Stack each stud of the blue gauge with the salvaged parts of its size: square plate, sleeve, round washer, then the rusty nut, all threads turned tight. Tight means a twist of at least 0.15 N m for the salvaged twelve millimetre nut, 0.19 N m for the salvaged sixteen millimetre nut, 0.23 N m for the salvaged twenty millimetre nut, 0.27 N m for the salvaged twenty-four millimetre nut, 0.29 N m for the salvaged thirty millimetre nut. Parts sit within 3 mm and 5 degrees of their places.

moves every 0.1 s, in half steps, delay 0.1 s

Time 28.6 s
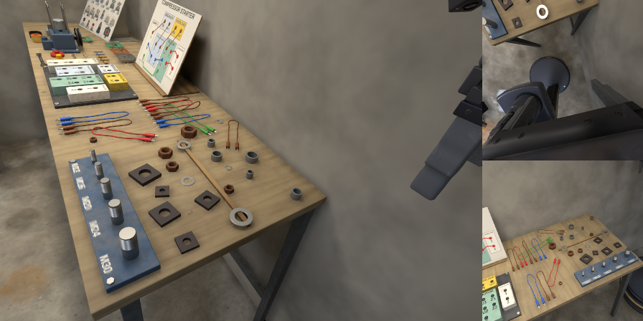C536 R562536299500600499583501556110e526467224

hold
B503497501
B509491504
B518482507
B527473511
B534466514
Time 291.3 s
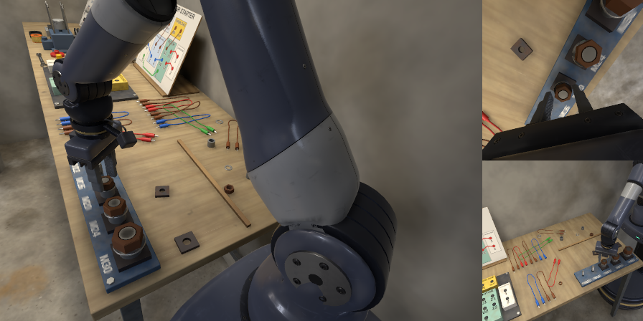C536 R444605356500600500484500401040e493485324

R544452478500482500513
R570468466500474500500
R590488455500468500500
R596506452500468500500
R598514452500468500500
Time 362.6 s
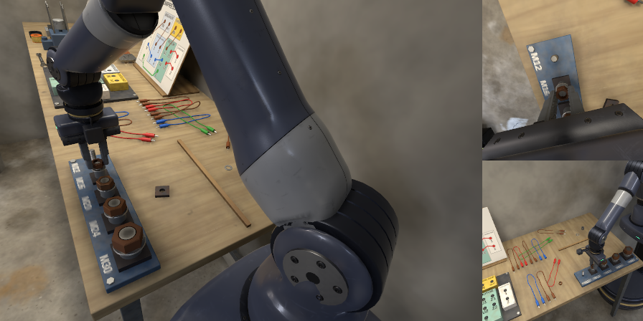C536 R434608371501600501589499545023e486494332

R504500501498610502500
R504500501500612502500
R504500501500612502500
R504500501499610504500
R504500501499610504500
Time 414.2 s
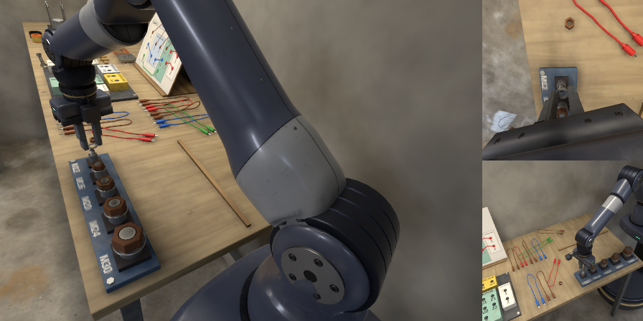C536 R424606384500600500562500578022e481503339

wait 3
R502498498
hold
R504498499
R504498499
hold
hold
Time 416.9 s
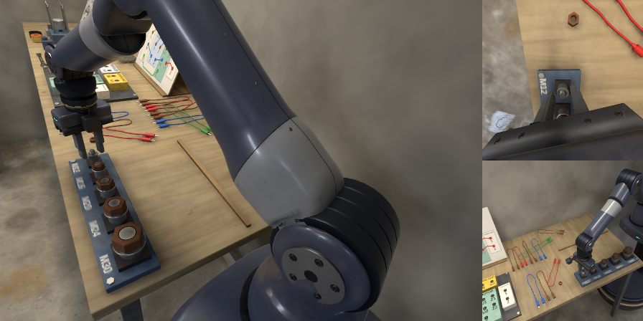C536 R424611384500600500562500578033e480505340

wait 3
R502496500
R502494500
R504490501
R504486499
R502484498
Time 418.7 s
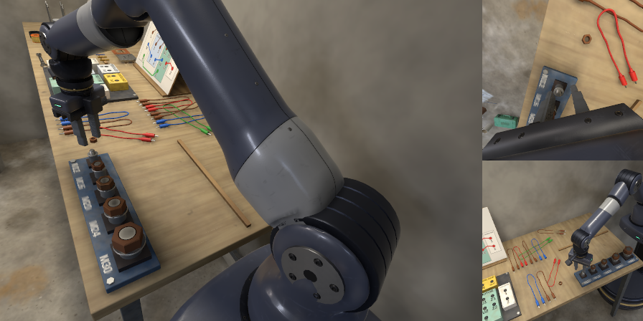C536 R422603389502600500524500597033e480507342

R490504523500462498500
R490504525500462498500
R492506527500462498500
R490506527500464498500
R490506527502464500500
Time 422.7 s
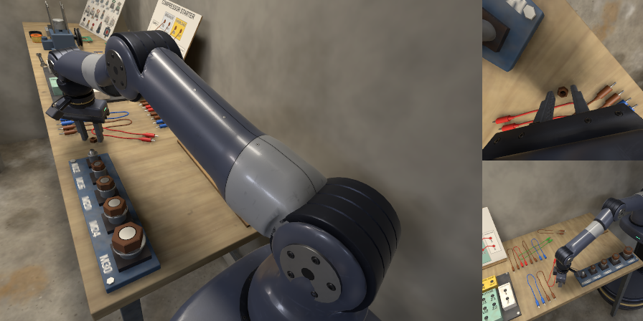C536 R410621414499599514400500496033e471537353

hold
R502498500502500500467
hold
R502498498500500500500
hold
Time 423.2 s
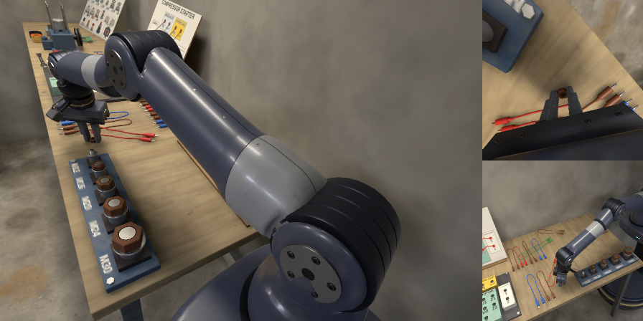C536 R410622414499599514400500497018e471537352

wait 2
R502486500
R505472497500498500500
R511454481500490500500
R520442461500480500500
R531444440500470500500
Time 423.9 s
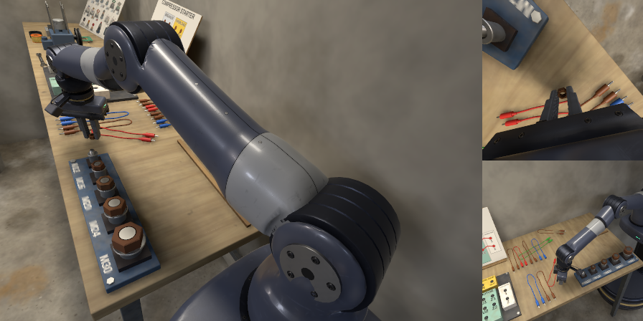C536 R411615411499599514400500491018e474526350

R537450427500464500500
R540458421500464500500
R540462421498466498500
R537474427498464498500
R531492440500464500500
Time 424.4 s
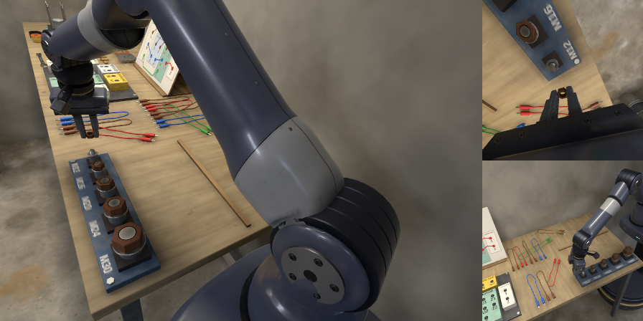C536 R421603391494599513409500459018e483500337

R520508461500470500500
R511514481500478500500
R505514495498488500500
R502510498
hold
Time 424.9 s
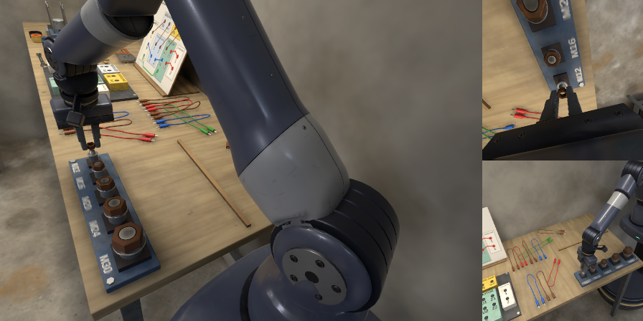C536 R425605384492599511419500441018e484498336

hold
hold
R504498501
R504500501
R504504501
R502506500
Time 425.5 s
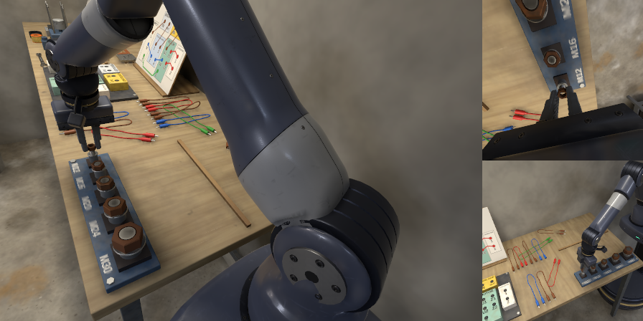C536 R425607384492599511419500441018e484498336

R502506500
R504506501
R502498500
hold
R504498501
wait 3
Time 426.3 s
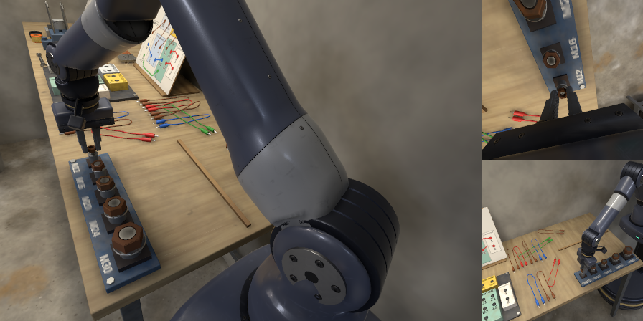C536 R424607384492599511419500441018e483498336

R504498501500500500512
hold
hold
hold
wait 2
R502498500489500490500
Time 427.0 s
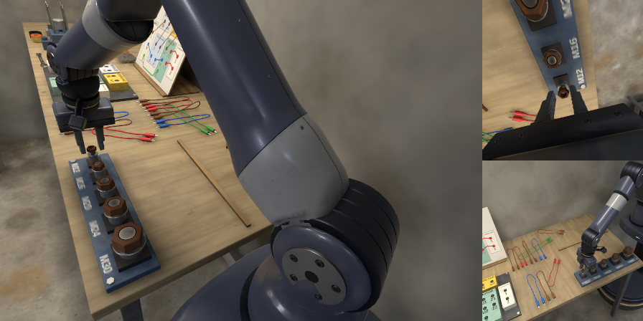C536 R425607384492599511419500441030e484498336

R502496500478500485500
R502498500481500489500
R502498498
hold
hold
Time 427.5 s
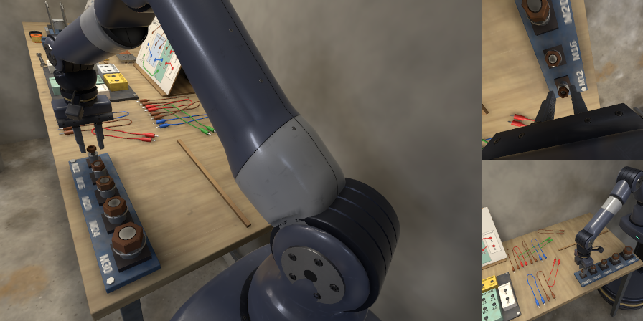C536 R425607384500600500419500441030e481503340

R502498498500500500470
hold
hold
hold
hold
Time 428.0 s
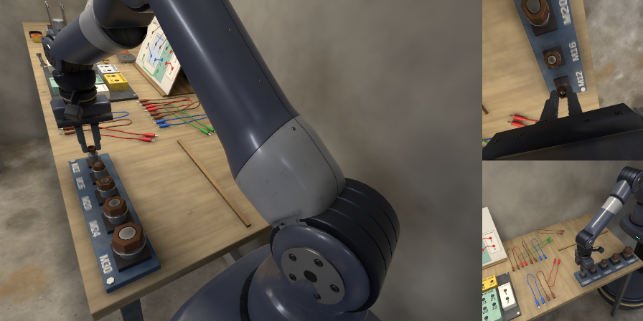C536 R424607384500600500419500441018e481503339

hold
R504498501500538500500
R504498501500578500500
R504498501500596500500
R504498501500602500500
R504498501500604500500
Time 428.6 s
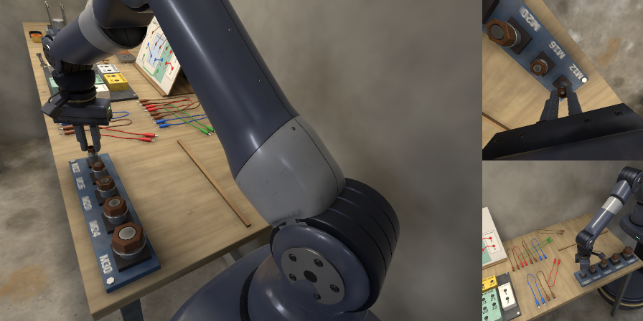C536 R424607384500600500400500504018e481503339

R504498501498604502500
R504498501498604502500
R504498501500604500500
R504498501500606500500
R504498501500606502500
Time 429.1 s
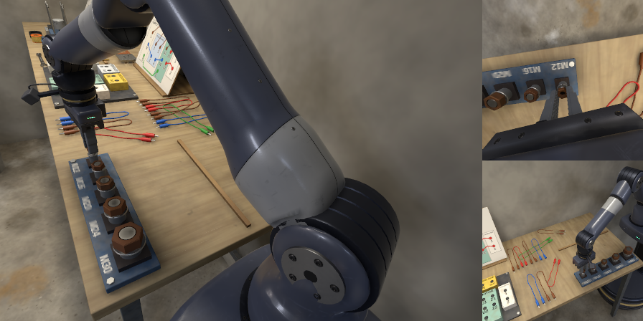C536 R424607384500600500447500585018e481503339

R504498501500604502500
R504498501498604500500
R504498501498606500500
R504498501500604502500
R504498501500602502500
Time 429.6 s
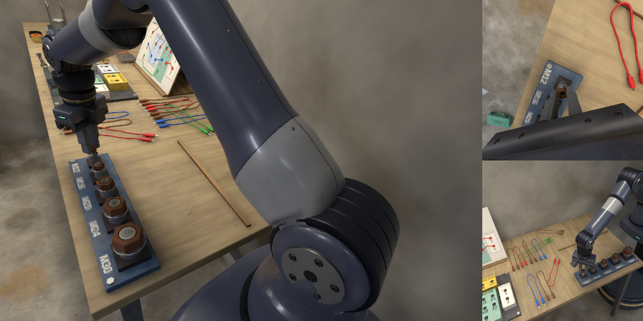C536 R424607384500600500541500591018e481503339

R504498501500604502500
R504498501498606502500
R504498501498602502500
R504498501500604500500
R504498501500606500500
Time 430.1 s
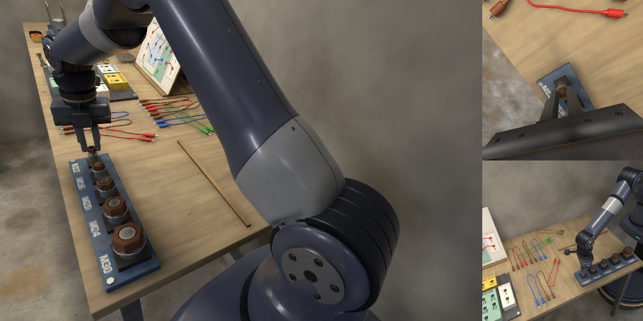C536 R424607384500600500598500517018e481503339

R504498501500604502500
R504498501500602502500
R504498501500602502500
R504498501500604502500
R504498501500602502500
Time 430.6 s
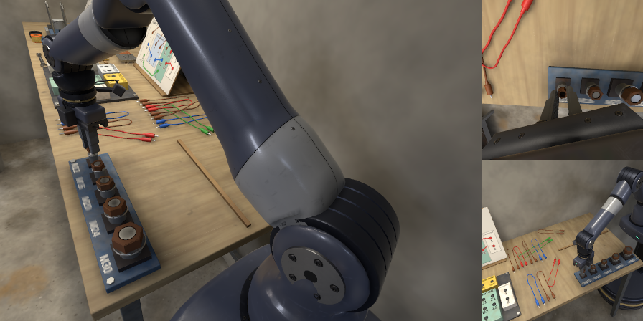C536 R424607384500600500569500428018e481503339

R504498501500602502500
R504498501500604502500
R504498501500602502500
R504498501500586500500
R504498501500568500500
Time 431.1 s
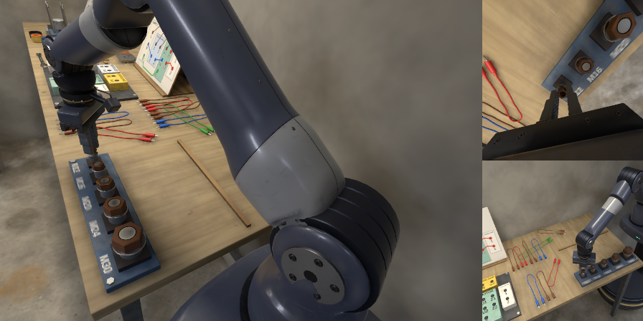C536 R424607384500600500485500401018e481503339

R504498501500540500500
hold
hold
hold
R504498501500500500510
R504498501500500500509
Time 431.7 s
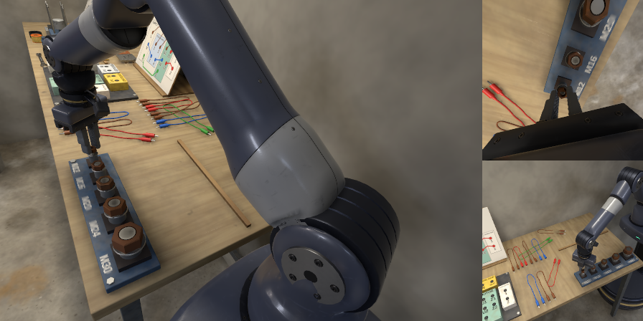C536 R424607384500600500467500406018e481503339

hold
hold
R500498498500476500500
R502498498500436500500
R502498500500406500500
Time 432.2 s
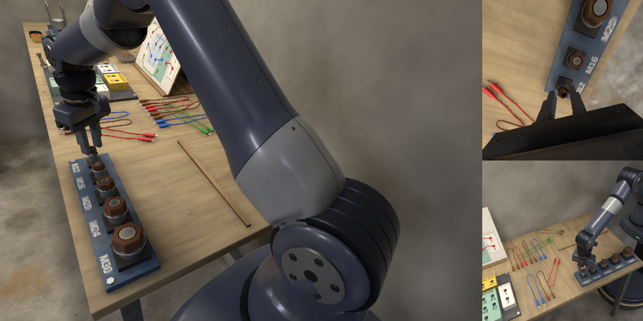C536 R425607384500600500480500402027e481503339

R502498500500394500500
R502498498502390500500
R502498498502390500500
R502498498500390500500
R502500500500390498500
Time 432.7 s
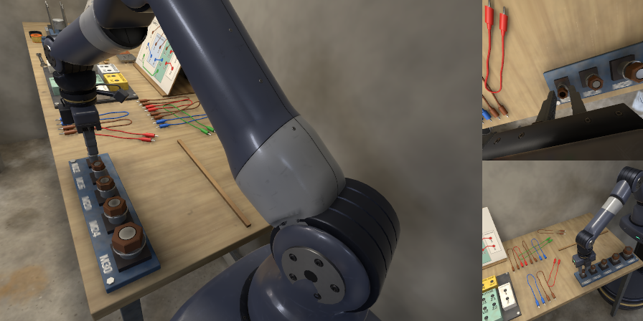C536 R425607384500600500572500431027e481503339

R502498500502390498500
R502498498500390500500
R502498498500390500500
R502498500500392500500
R502498498502388500500
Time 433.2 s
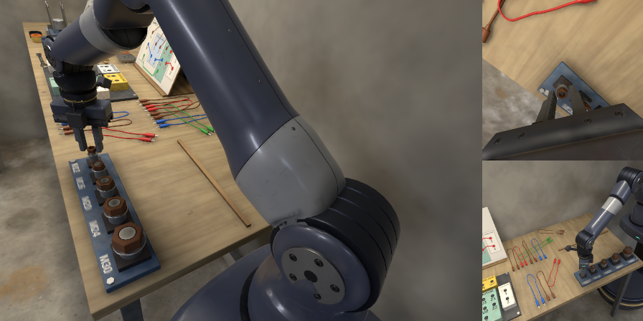C536 R424608384500600500596500528027e481503340

R502498498502390500500
R502498498500390498500
R502498500500390498500
R502498500502390500500
R502498500502390500500
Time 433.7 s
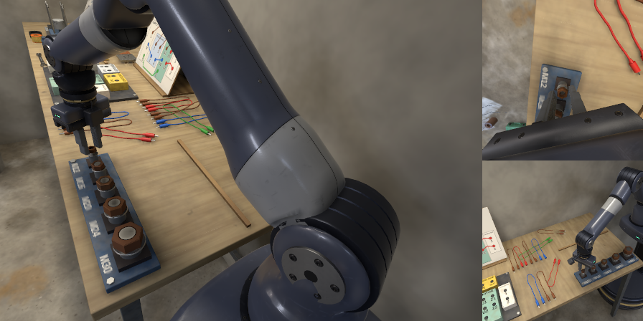C536 R424608384500600500525500597027e481503339

R502498498500388498500
R502498498500390498500
R502498498502390500500
R504498501502390500500
R504498501500388500500
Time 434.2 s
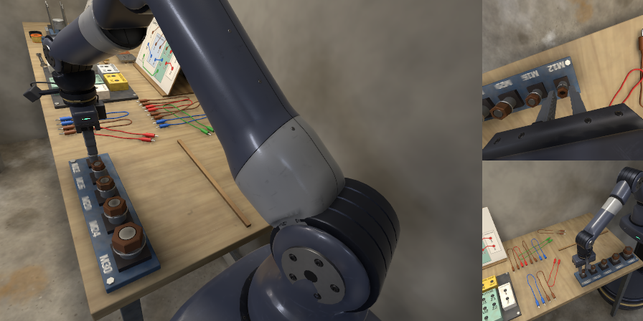C536 R424607384500600500428500570027e481503339

R502498500500390500500
R502498498502398500500
R502498498502416500500
R502498498500444500500
R502498500500474500500
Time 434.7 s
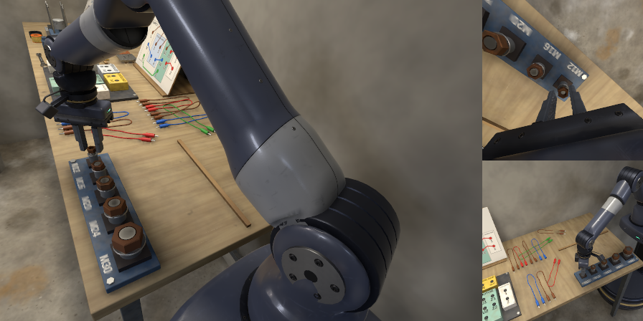C536 R425607384500600500401500487027e481503339

R502498500
hold
R502498498500502500473
hold
R502498500500500500500
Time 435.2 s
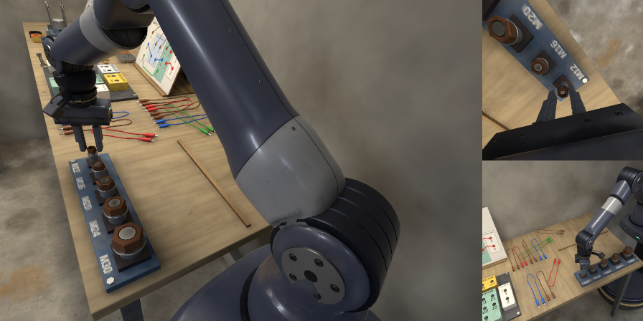C536 R424607384500600500402500481019e481503339

hold
hold
hold
R504498501500522500500
R504498501500562500500
R504498501500592500500
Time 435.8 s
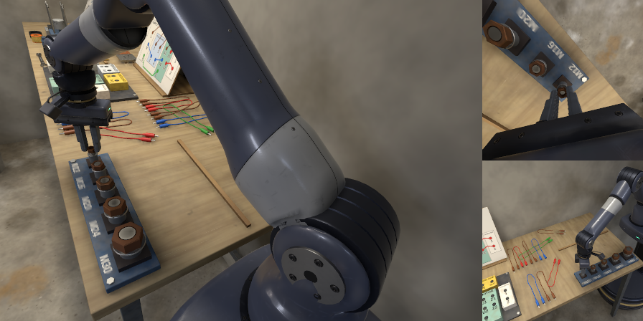C536 R424607384500600500400500501018e481503339

R504498501500608500500
R504498501500612502500
R502498500500612502500
R502498500498612502500
R502498500500612502500
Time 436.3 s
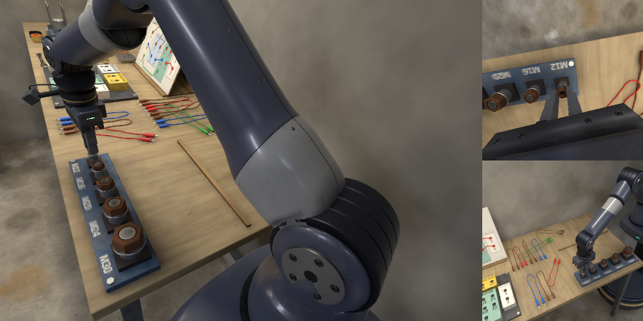C536 R424608384500600500449500586018e481504340

R504498501500612502500
R504498501500610502500
R504498501500612502500
R502498500500610502500
R502498500500612502500
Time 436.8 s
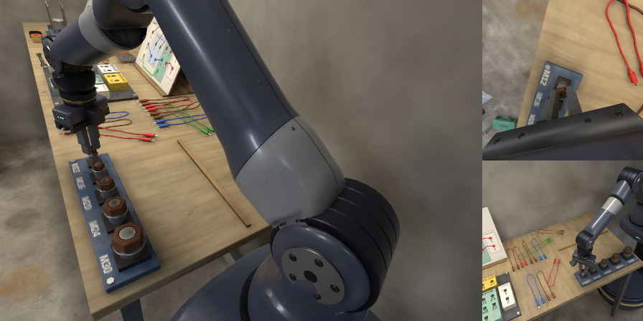C536 R424608384500600500549499587018e481503339

R502498500498612502500
R504498501498612502500
R504498501500612502500
R504498501500610502500
R504498501500612502500
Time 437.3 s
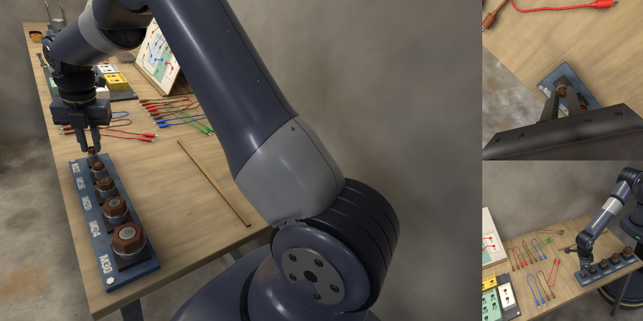C536 R424608384500600500600500501018e481504339

R504498501500610502500
R504498501500610502500
R504498501500612502500
R504498501500610502500
R504498501500610502500
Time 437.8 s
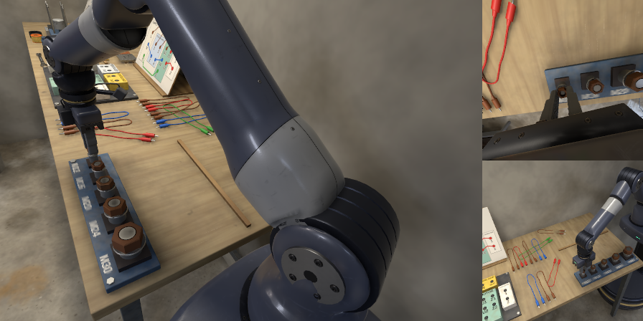C536 R424608384500600500551500414018e481504340

R504498501500612502500
R504498501500600500500
R504498501500584500500
R504498501500558500500
R504498501500526500500
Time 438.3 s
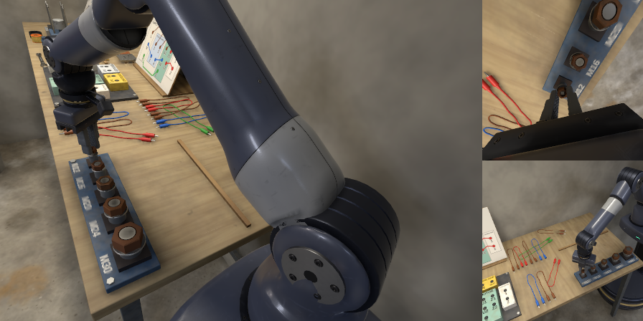C536 R424608384500600500471500404018e481504339

hold
R504498501500500500500
hold
R504498501500500500510
R504498501500500500509
hold
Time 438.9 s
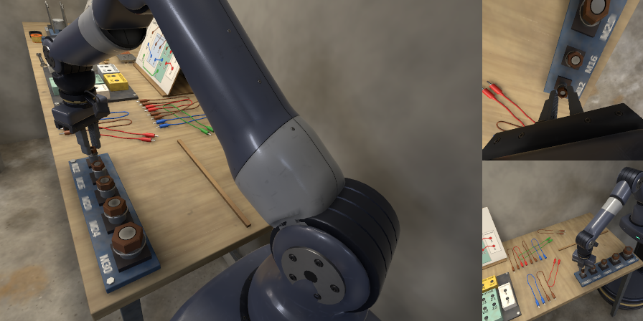C536 R425608384500600500467501406027e481504340

hold
R502498498500476500500
R502498498500436500500
R502498498500408500500
R502498498500394500500
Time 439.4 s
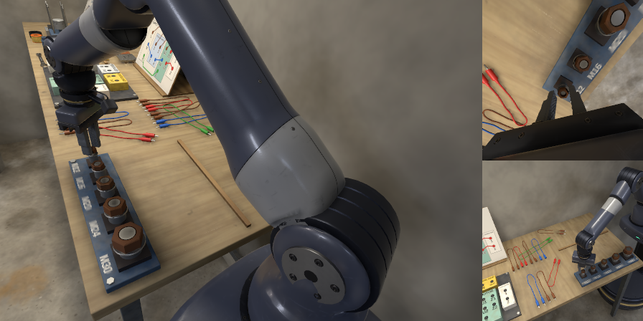C536 R425608384500600500508500400027e481504340

R502498498500390500500
R502498500502390500500
R502498500502390500500
R502498498500390498500
R502498498500390498500
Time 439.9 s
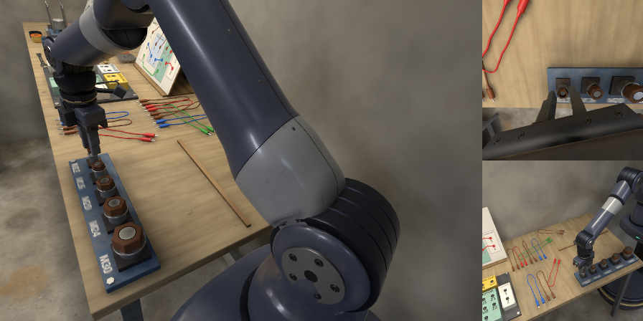C536 R425608384500600500590500456027e481504340

R502498498500390500500
R502498500500390500500
R502498500500388500500
R502500498502390500500
R504498499502390500500
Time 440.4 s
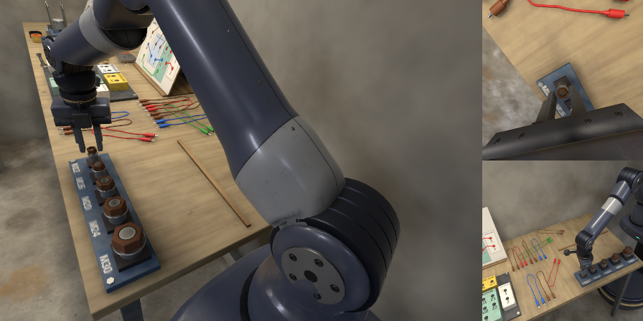C536 R424608384500600500583500556027e481504340

R502498498500390498500
R502498500500390498500
R502498500502390500500
R504498501502388500500
R502498498500388498500
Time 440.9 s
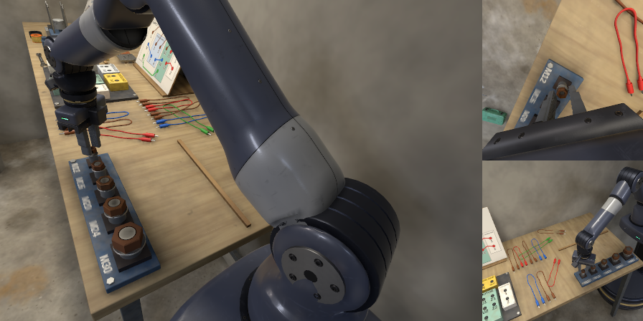C536 R425608384500600500494500600027e481503340

R502498498500388498500
R502498498500388500500
R502498500502390500500
R502498500502390500500
R502498498500390500500
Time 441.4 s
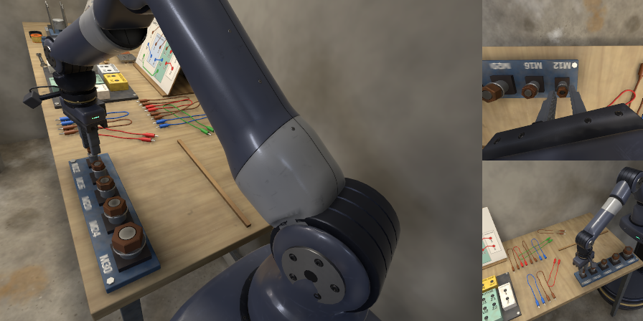C536 R424608384500600500410500544027e481504340

R502498498500400500500
R502498500502414500500
R502498498502442500500
R502498498500474500500
hold
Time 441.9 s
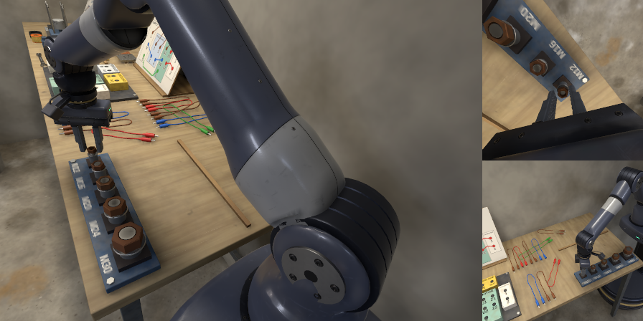C536 R424608384500600500402500481027e481504340

hold
R502498500500500500473
hold
hold
R504498499
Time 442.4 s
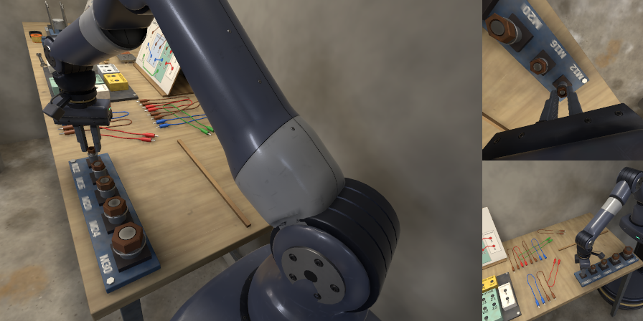C536 R424608384500600500402500480018e481504340

R504498499500524500500
R504498499500564500500
R504498499500592500500
R502498498500606502500
R502498498500610502500
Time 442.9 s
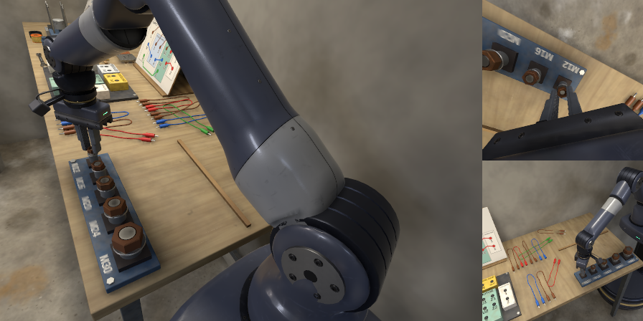C536 R424608384500600501409500541018e481504339

R502498498498610502500
R502498498498612502500
R502498500500612502500
R502498500500612502500
R502498500500610502500
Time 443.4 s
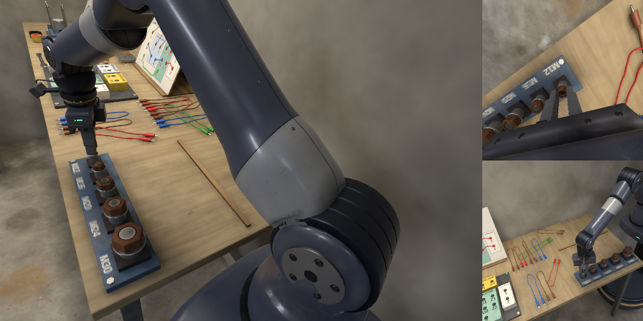C536 R425608384501600500489500599018e481504340

R502498500500610502500
R502498500500610502500
R502498500500610502500
R502498500500612502500
R502498502500610502500
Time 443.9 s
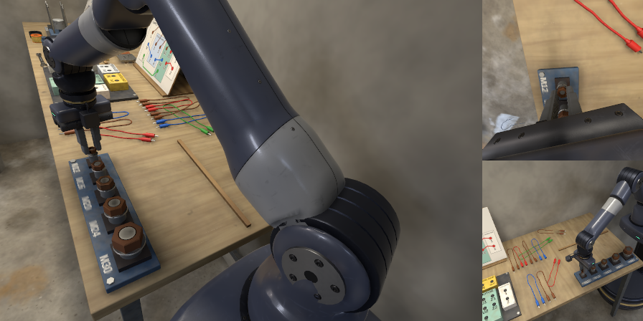C536 R425608384501600500580499560018e481504339

R502498502500610502500
R502498502500612502500
R504498503500610502500
R504498503500610502500
R504498503500610502500
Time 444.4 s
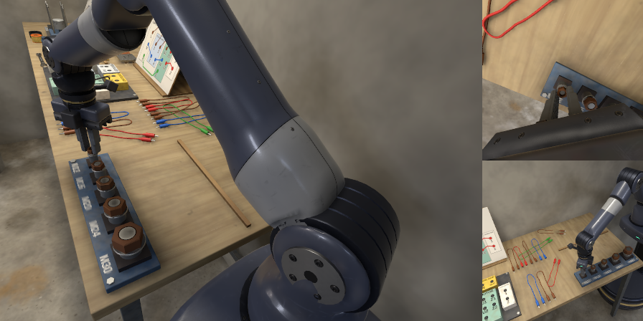C536 R424608384501600500592499461018e481504340

R504498503502612502500
R504498503502610502500
R504498501500610502500
R506498501500612502500
R506498501500602500500
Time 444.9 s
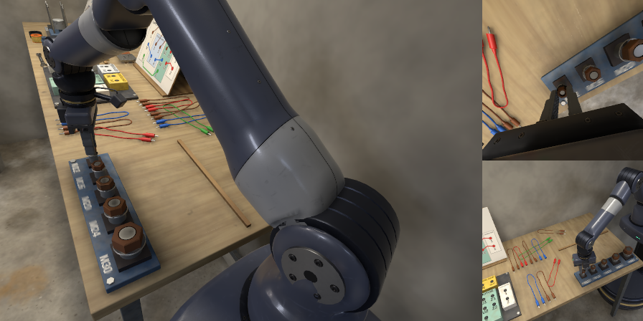C536 R424608384500600500511500401018e481504340

R506498501500584500500
R506498501500558500500
R506498501500526500500
R506498501500506500500
hold
